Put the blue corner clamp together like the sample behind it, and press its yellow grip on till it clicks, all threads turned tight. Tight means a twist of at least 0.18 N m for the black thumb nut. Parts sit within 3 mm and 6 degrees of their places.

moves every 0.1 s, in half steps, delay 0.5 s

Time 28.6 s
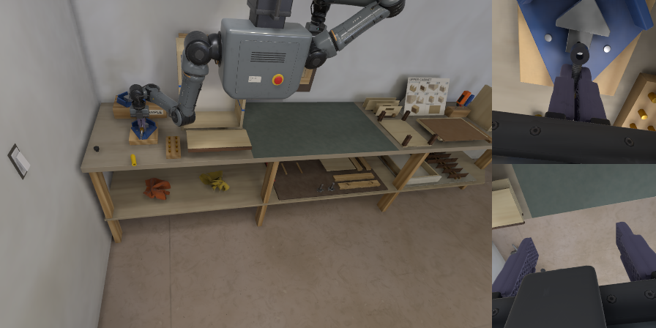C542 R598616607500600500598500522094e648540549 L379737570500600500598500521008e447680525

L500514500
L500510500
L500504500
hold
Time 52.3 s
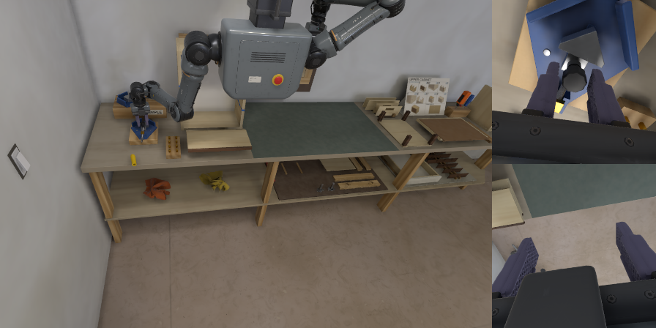C542 R598616607500600500598500522094e648540549 L378737577500600500589500545035e444678532

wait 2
L500500500500528500500
L500500500500574500500
L502500500500606500500
L502500500500616500500
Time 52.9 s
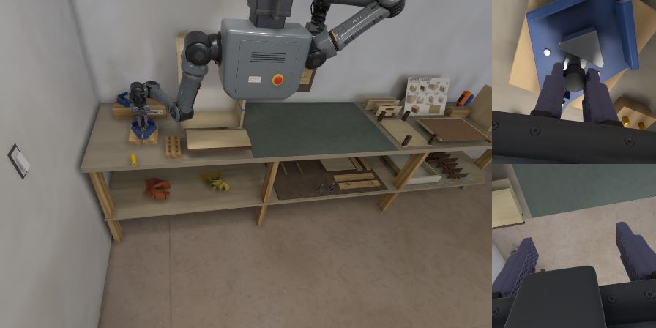C542 R598616607500600500598500522094e648540549 L378737577500600500589500545025e444678532

L500500500500616500500
L502500502500616498500
L502500502500616498500
L502500500500616500500
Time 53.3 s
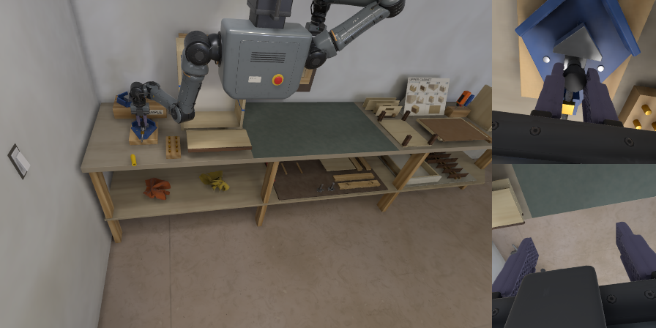C542 R598616607500600500598500522094e648540549 L378737577499600500600501509025e445679531

L502500500500616500500
L502500500500616498500
L502502500500616498500
L502502500500616500500
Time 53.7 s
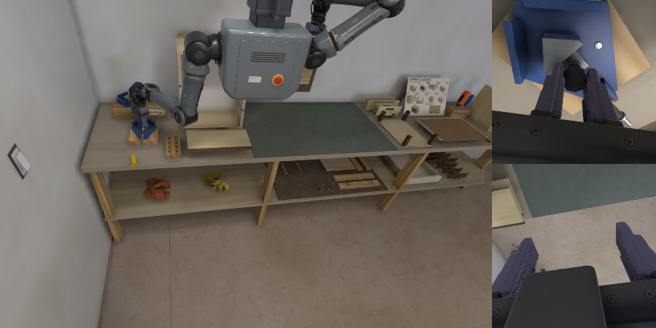C542 R598616607500600500598500522094e648540549 L377737577500600500569500428025e449680527

L502500500500618500500
L502502500500616500500
L500502500500616500500
L500502500500616500500
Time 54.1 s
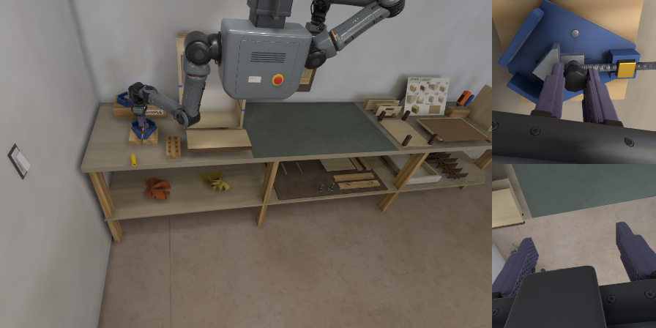C542 R598616607500600500598500522094e648540549 L378737577500600500487500401025e452681526

L500502500500616500500
L500500500500616500500
L500500500500616500500
L500500500500616500500
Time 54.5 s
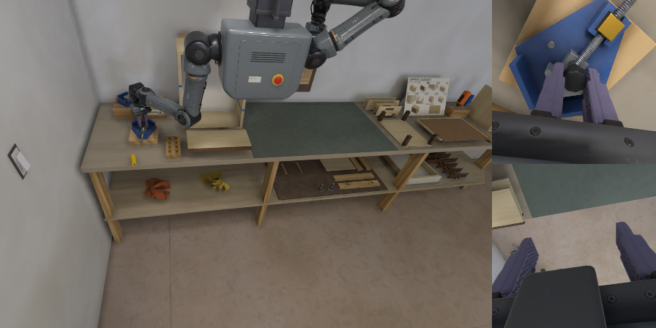C542 R598616607500600500598500522094e648540549 L378737577500600500420500439025e453681527

L500500500500616500500
L500502500500616500500
L500500500500616500500
L500500500500616500500
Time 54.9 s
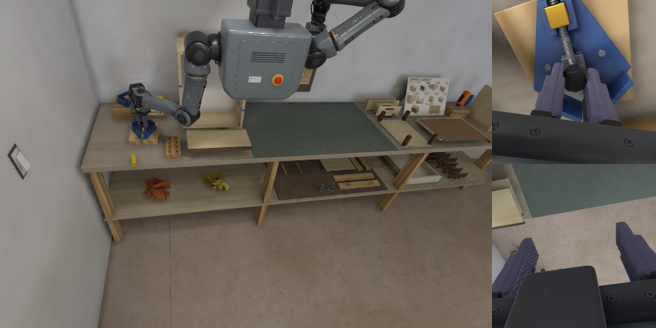C542 R598616607500600500598500522094e648540549 L378737577500600500403500525025e451680529

L500500502500616500500e484494505
L500500502500616500500e494498501
L500500500500616500500e498500500
L500500500500616500500e498500502
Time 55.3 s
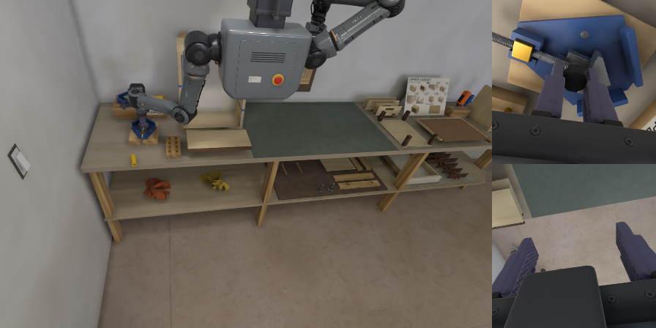C542 R598616607500600500598500522094e648540549 L378737577500600500469500595025e447679531

L500500500500590500500
L500500500500544500500
hold
hold
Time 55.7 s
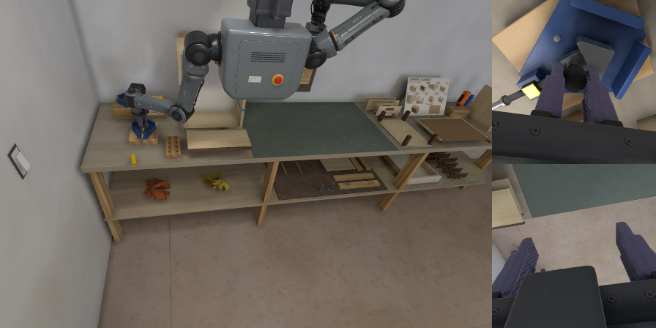C542 R598616607500600500598500522094e648540549 L378737577499600500555501584025e444678532

L502500502500498498510
hold
hold
L500500500
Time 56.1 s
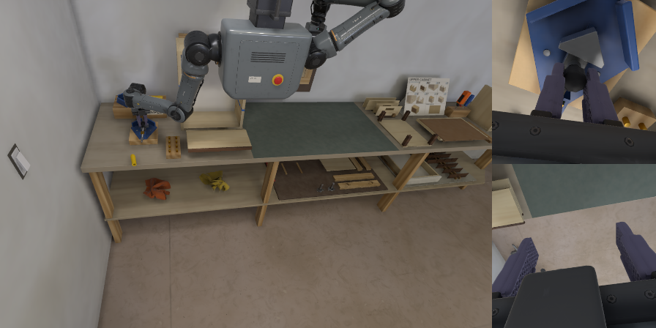C542 R598616607500600500598500522094e648540549 L378737577499600500590501544025e443678532

hold
hold
L500500500500492500500
L500500500500450500500
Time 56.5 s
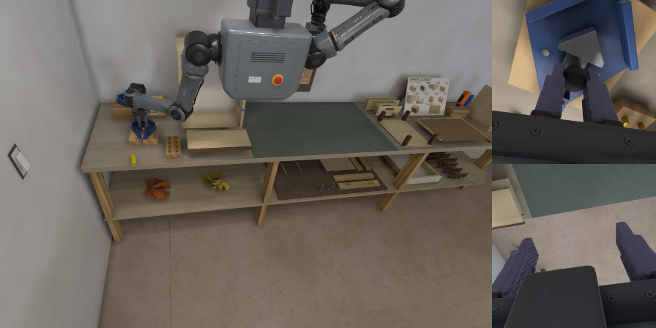C542 R598616607500600500598500522094e648540549 L378737577500600500589500545029e443678533

L500502500500406500500
L502502500500388500500
L500500500500384502500
L500500500500384502500
L500500498500384500500
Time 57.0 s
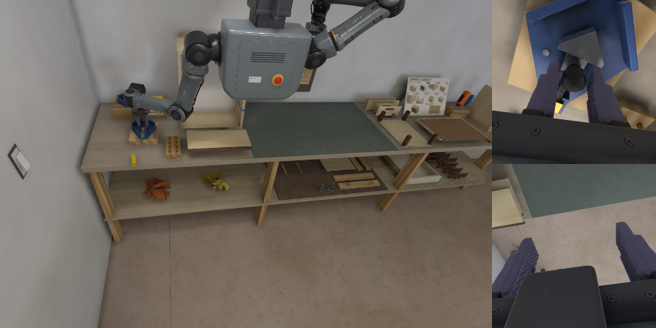C542 R598616607500600500598500522094e648540549 L378737577500600500589500546035e443678533

L500500500500384500500
L500498500500384500500
L500500500500386500500
L500500500500386500500
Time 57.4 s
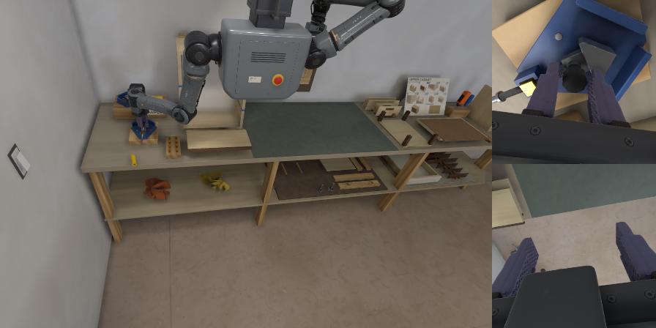C542 R598616607500600500598500522094e648540549 L378737577500600500528500596035e448679531

L500500500500384500500
L500500500498382500500
L500500500498384500500
L498500500500384500500
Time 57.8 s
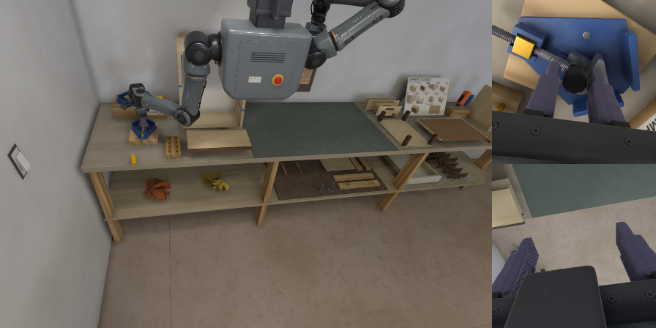C542 R598616607500600500598500522094e648540549 L378737577500600500442500581035e451680529

L500500500500384500500
L500500500500386500500
L500500500500384500500
L500500500500384500500
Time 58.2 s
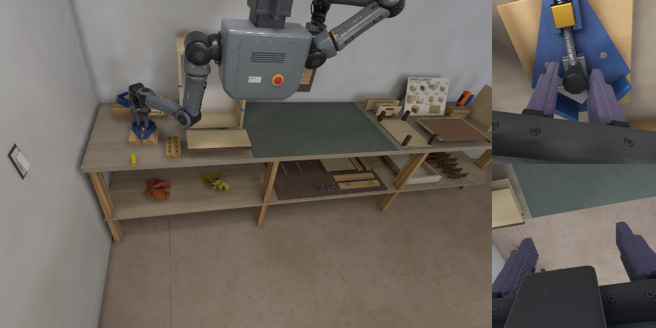C542 R598616607500600500598500522094e648540549 L378737577501600500400501505035e453681527

L498500500500384500500
L498500500498384500500e477494512
L500500500498384500500
L500500500500384500500
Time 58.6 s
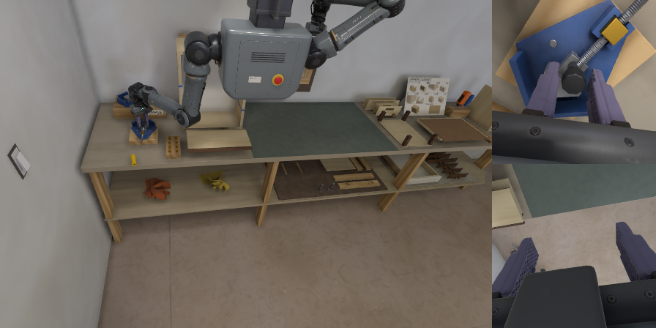C542 R598616607500600500598500522094e648540549 L378737577501600500425501433035e452681526

L500500498500384500500
L500500500500384500500
L500500500500384500500e487496511
L500500500500384500500e494498501
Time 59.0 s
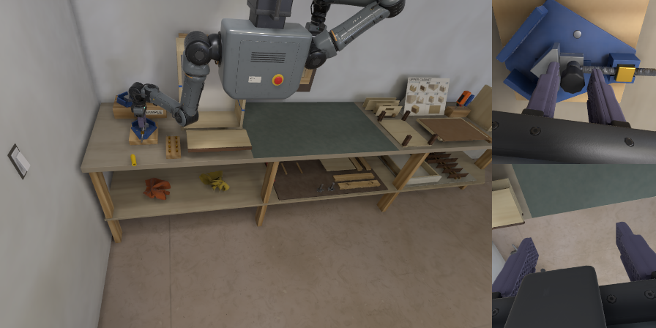C542 R598616607500600500598500522094e648540549 L378737577500600500517500401035e449680528

L502500498500384500500e500500498
L500500500500392500500e500500498
L500500500500434500500
L500500500500478500500
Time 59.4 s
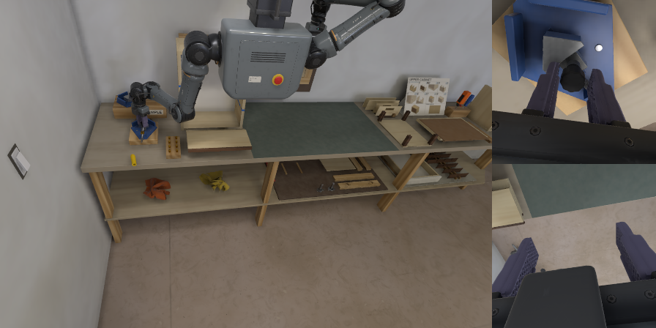C542 R598616607500600500598500522094e648540549 L378737577500600500588500452035e445678532

hold
L500500500
L500500500500500500488
hold
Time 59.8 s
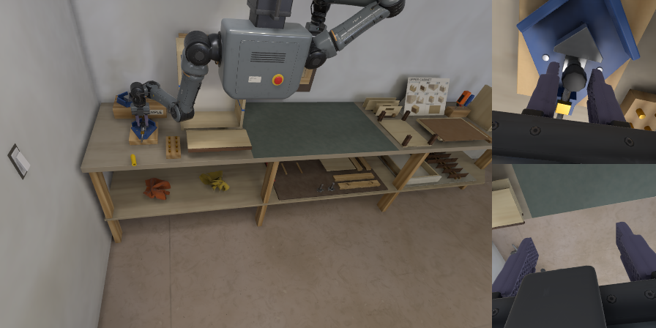C542 R598616607500600500598500522094e648540549 L378737577500600500593500536035e444678532

L500500500
hold
hold
hold
L500500500500508500500
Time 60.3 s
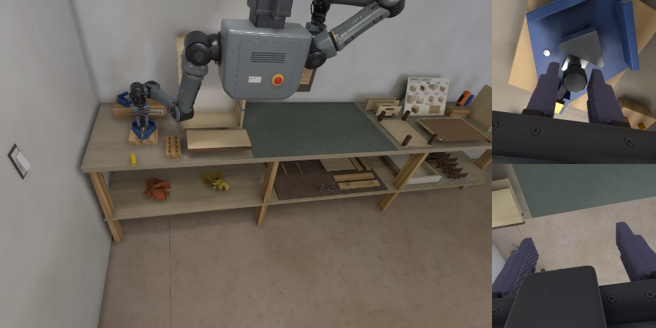C542 R598616607500600500598500522094e648540549 L378737577500600500589500545035e444678532

L500500500500550500500
L500500500500596500500
L502500500500614500500
L502500500500616500500
L502500500500616500500
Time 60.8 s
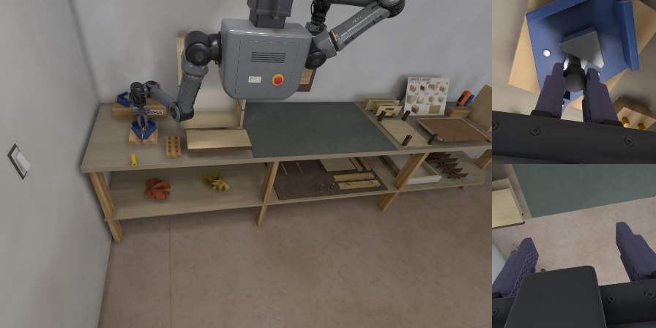C542 R598616607500600500598500522094e648540549 L378737577500600500589500545025e444678532

L502500500500616500500
L502500500500616498500
L502500500500616498500
L502502500500616500500
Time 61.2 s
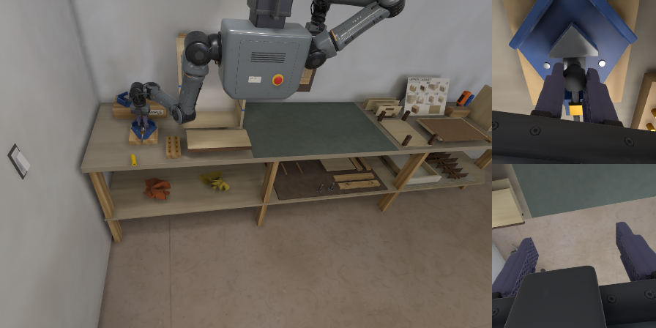C542 R598616607500600500598500522094e648540549 L378737577500600500599501486025e447679529

L502502500500616500500
L502502500500616500500
L502502500500616500500
L502502500498616500500
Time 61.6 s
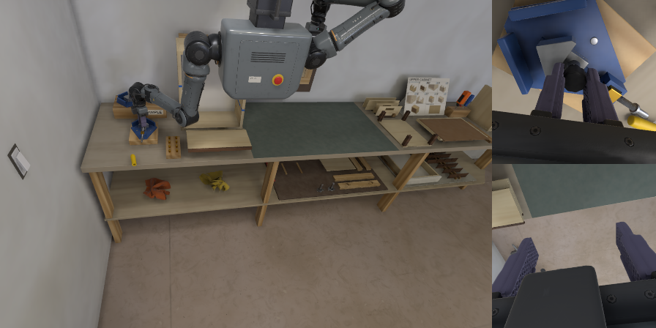C542 R598616607500600500598500522094e648540549 L378737577500600500551501414025e451680527

L500502500498616500500
L500502500500616498500
L500502500500616498500
L502500500500616500500
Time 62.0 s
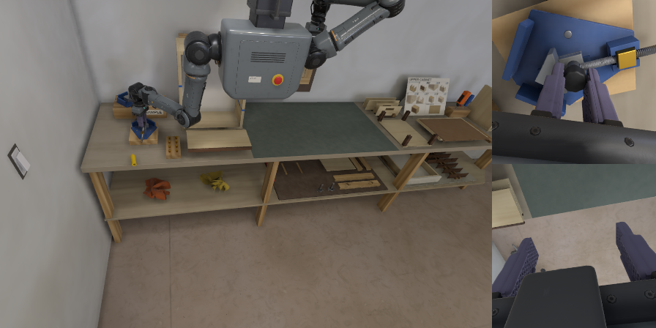C542 R598616607500600500598500522094e648540549 L378737577500600501465500406025e453681526

L502500500500616500500
L500500500500616500500
L500500500500616500500
L500500500500616500500
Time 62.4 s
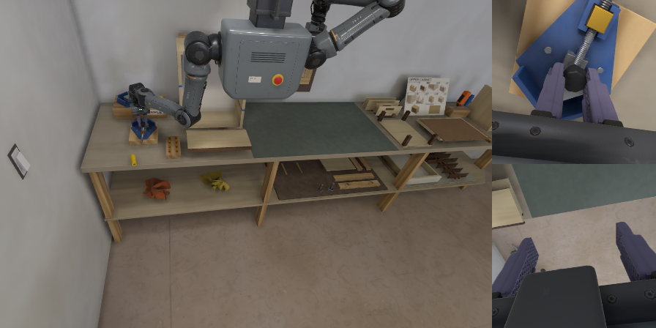C542 R598616607500600500598500522094e648540549 L378737577500600500405500469025e452681527

L500500500500616500500
L500500500500616500500
L500500500500616500500
L500500500500616498500e488496505
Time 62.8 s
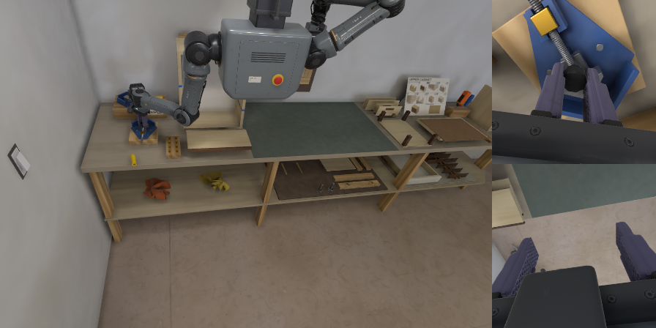C542 R598616607500600500598500522094e648540549 L378737577500600500411500546025e450680529

L500500502500616498500e502500502
L500500502500616500500e500500500
L500500502500608500500
L500500502500568500500e492498503
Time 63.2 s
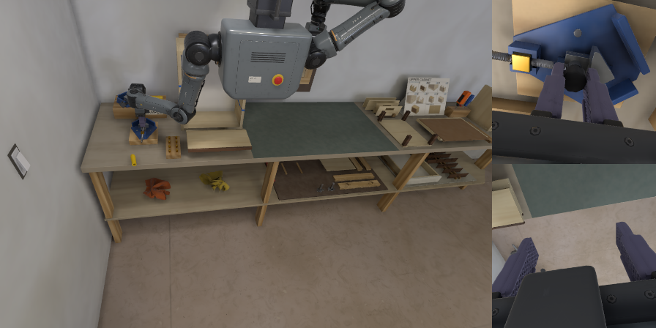C542 R598616607500600500598500522094e648540549 L378737577499600499491501600025e445679531

L500500502502524500500
L502500502
hold
L502500502500500500517
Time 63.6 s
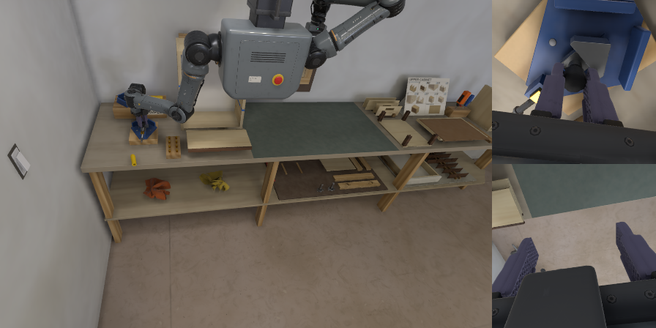C542 R598616607500600500598500522094e648540549 L378737577499600500572501570025e444678532

hold
hold
hold
hold
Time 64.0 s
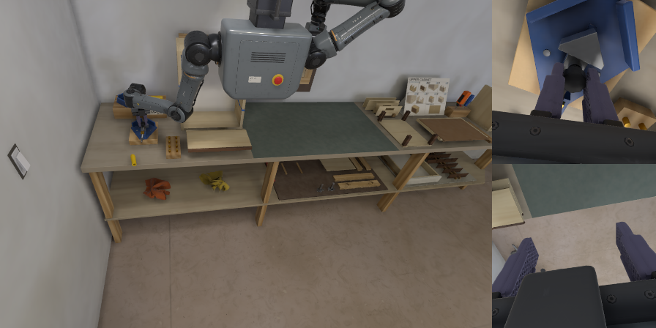C542 R598616607500600500598500522094e648540549 L378737577499600500589501545025e443678532

hold
L498498498
L499482492
L500466480500490500500e539502537
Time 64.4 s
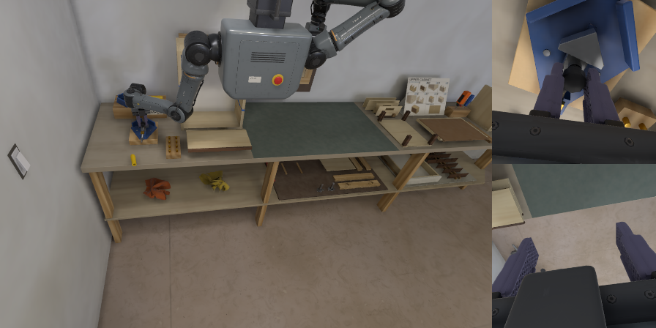C542 R598616607500600500598500522094e648540549 L378737577499600500589501545033e443678532

L503470460500454498500e552506522
L503482440500416498500e548508498
L502494430498400500500e538510479
L500504430498398500500
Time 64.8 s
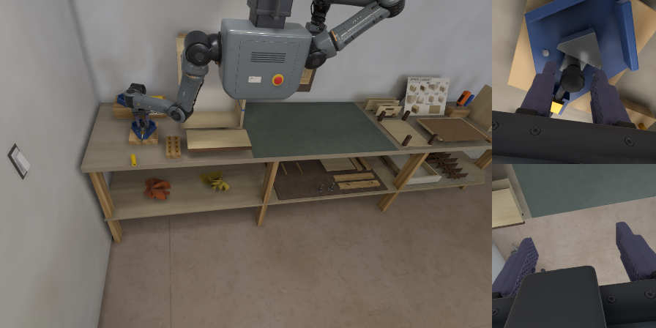C542 R598616607500600500598500522094e648540549 L378737577499600500589501545042e443678532

L500510432500398500500
L500514432500400500500
L502516434498400500500
L502518434498398500500
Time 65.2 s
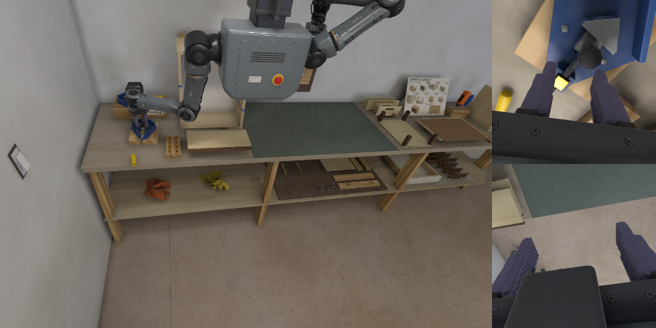C542 R598616607500600500598500522094e648540549 L378732571500600500576500565042e453679537

L500518434500398502500
L500518434500400502500
L500520434500400500500
L501522436500398500500
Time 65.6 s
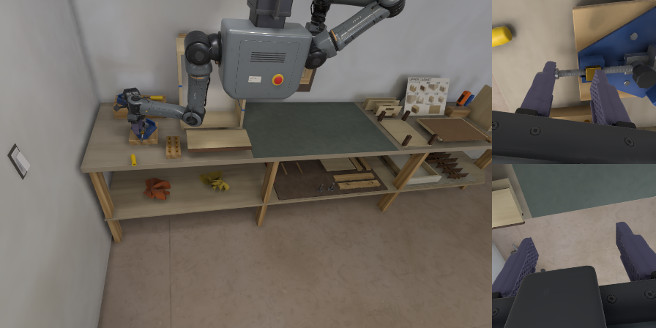C542 R598616607500600500598500522094e648540549 L378733553500600500497500600042e459681530

L501524436498398500500
L503526438498402500500
L502528448500412500500
L501528460500426500500
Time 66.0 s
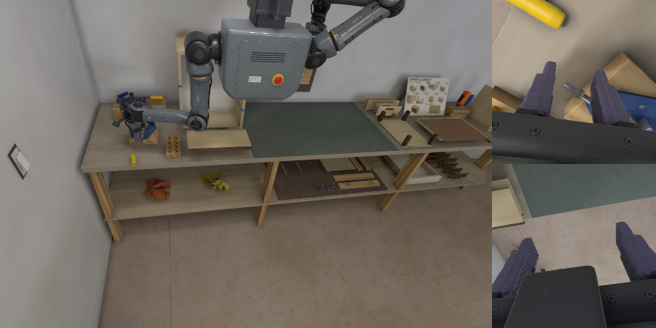C542 R598616607500600500598500522094e648540549 L379737538500600500427500568042e465682523

L500516478500456500500
hold
hold
hold
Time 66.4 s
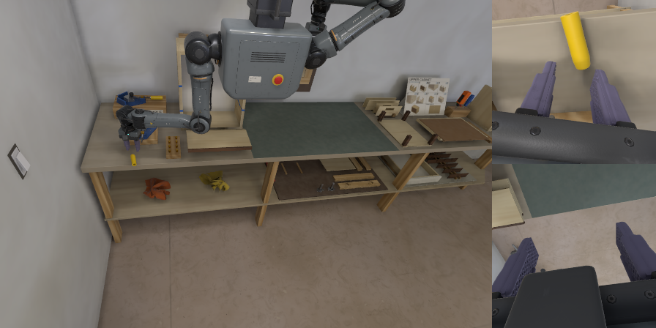C542 R598616607500600500598500522094e648540549 L379742524500600500400500497042e468682518

hold
L500518500500500500500
L500536500500498500500
L500542500
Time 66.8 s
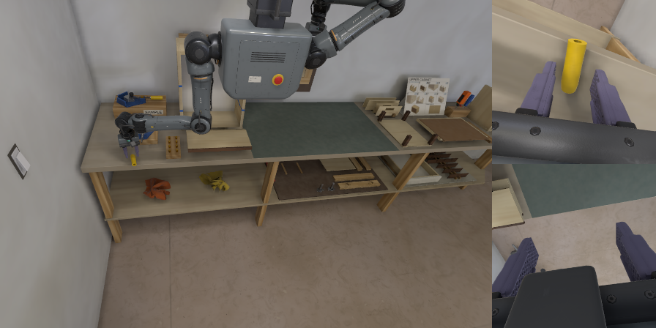C542 R598616607500600500598500522094e648540549 L379746519500600500408500462042e469682518

L500538500
L502530500
L502522500
L500512502
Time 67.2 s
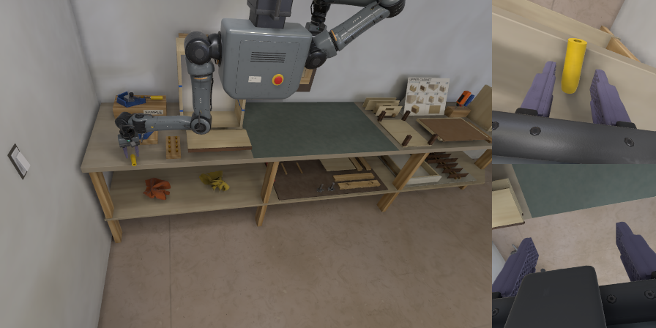C542 R598616607500600500598500522094e648540549 L379747519500600500407500462042e469682518

hold
hold
hold
L500500500500500500460
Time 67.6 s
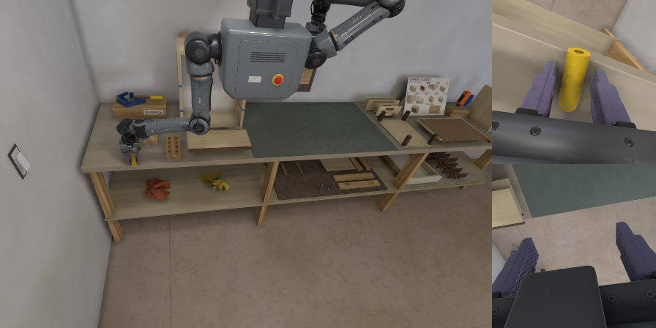C542 R598616607500600500598500522094e648540549 L379756519501600500408501461042e467682517

L500500500500500500460
L500500500500500500460
L500500500500500500462
hold
hold
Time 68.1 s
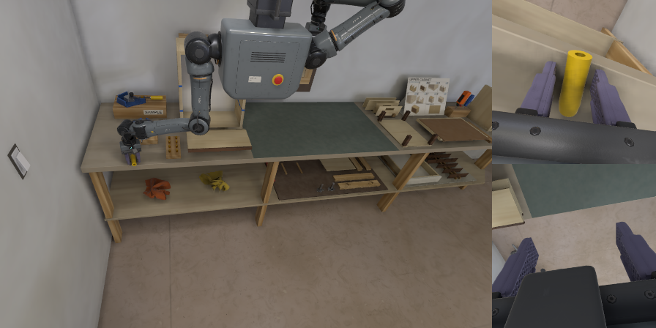C542 R598616607500600500598500522094e648540549 L379758519500600500408500461042e467682516

L503490506500498500500
L507476515500494500500
L510472521500470500500
L510480519500428500500
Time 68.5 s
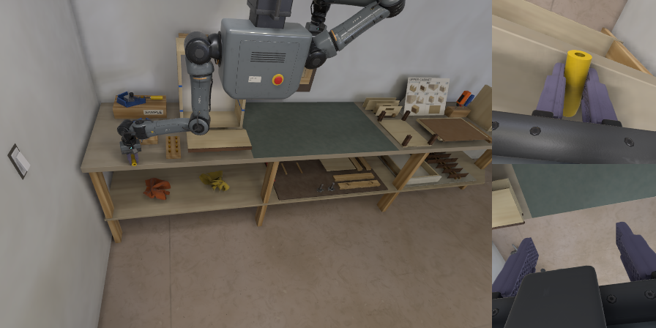C542 R598616607500600500598500522094e648540549 L379758519500600500408500461023e467682516

L508486517500400500500
L508488517500394498500
L507488515500394498500
L509488515500392498500
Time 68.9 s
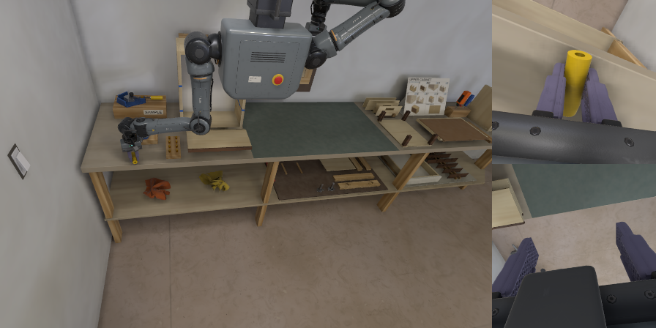C542 R598616607500600500598500522094e648540549 L380754521500600500410500457023e468682517

L509490515500392500500
L507490515500392500500
L507488515500392498500
L507486515500394498500
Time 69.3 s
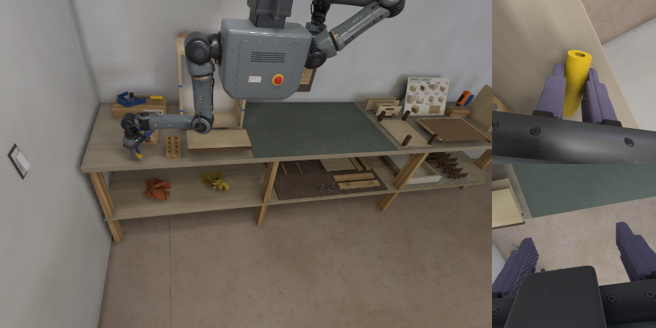C542 R598616607500600500598500522094e648540549 L382751525501600501463501407023e470682519

L507488515500394500500
L507490515500392500500
L508488517500392498500
L508488517500394498500e487502487
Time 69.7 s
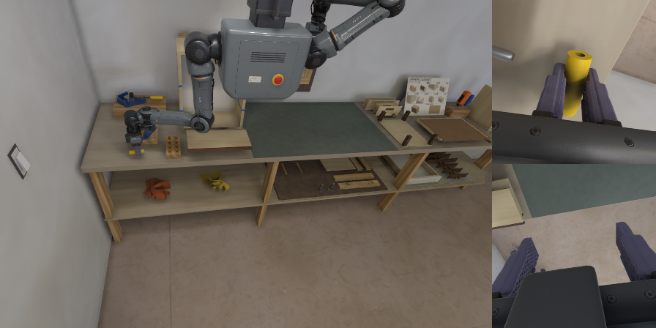C542 R598616607500600500598500522094e648540549 L384748528500600501545501410023e470682521

L505492512500418500500e499500490
L504496504500460500500e502502496
L500498502
hold
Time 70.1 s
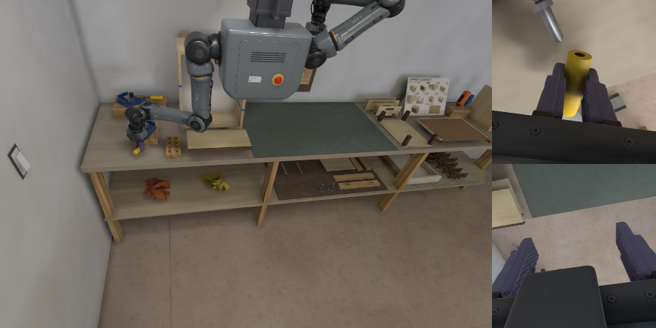C542 R598616607500600500598500522094e648540549 L386746532500600502596501473023e467682521

hold
L498500504
L497500508
L497498512
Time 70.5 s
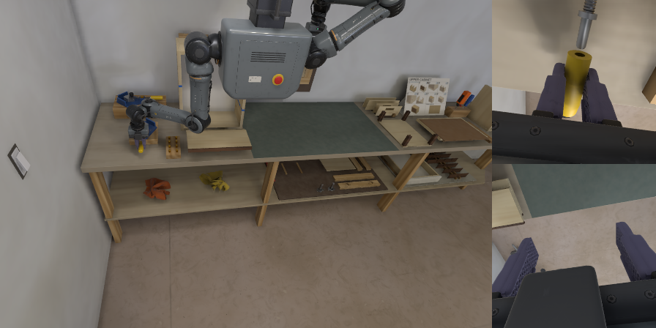C542 R598616607500600500598500522094e648540549 L387744534499600501598500521023e465682519

L497498512e504502500
L497500514e504502502
L498500518e499502506
L494500521502500502500e495500510
L496500518e493500509
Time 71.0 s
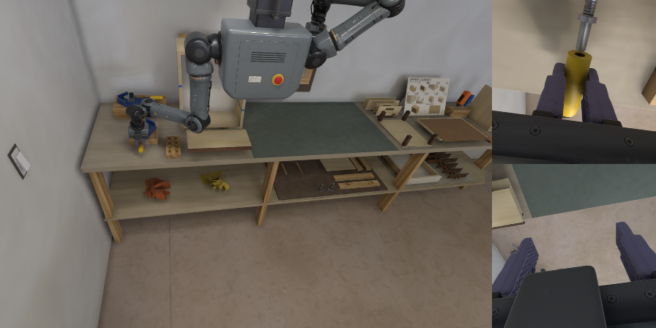C542 R598616607500600500598500522094e648540549 L386744535500600501598500520023e465682519

L499500510500500500500e494500503
Le498498498
hold
hold
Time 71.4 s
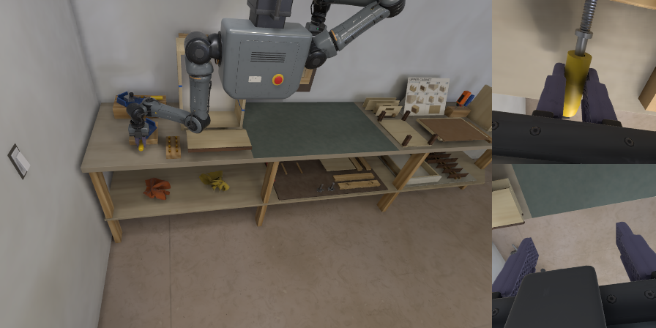C542 R598616607500600500598500522094e648539549 L386744538500600501598500520023e464682519

L499500506
L497500512
L498496518502500500500
L496494524506500499500
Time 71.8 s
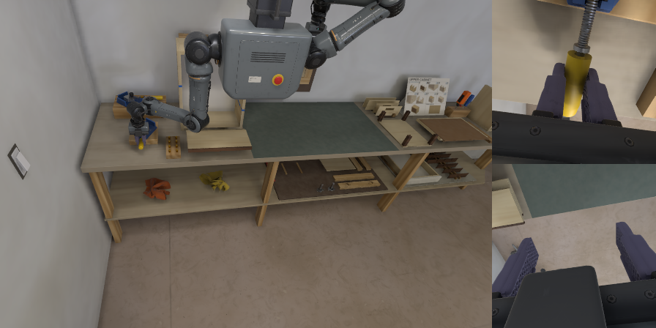C542 R598616607500600500598500522094e648540549 L385744541499600502598501520023e463682521

L493494531
L491492537508502501500
L490490543508502503500
L490488547510502503500
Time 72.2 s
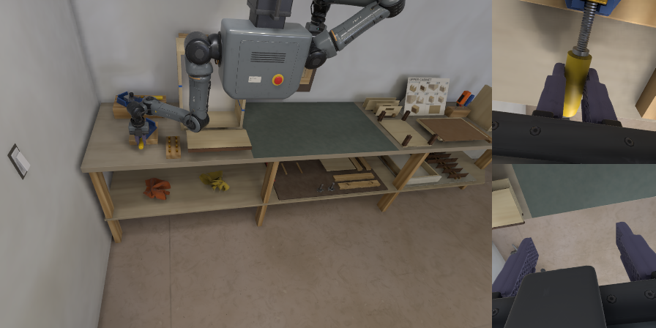C542 R598616607500600500598500522094e648540549 L385744542499600501598501520023e463682521

L488488547
L488488549
hold
hold
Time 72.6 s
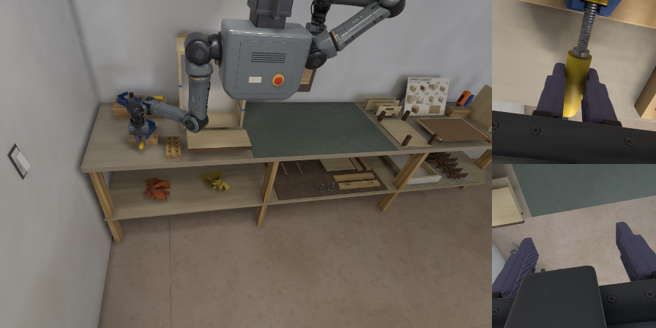C542 R598616606500600500597500522094e648540549 L385744542500600502598500521023e462682521

L491492537508502503500
L494494523504502502500
L497496512502500502500
L498500504500500502500
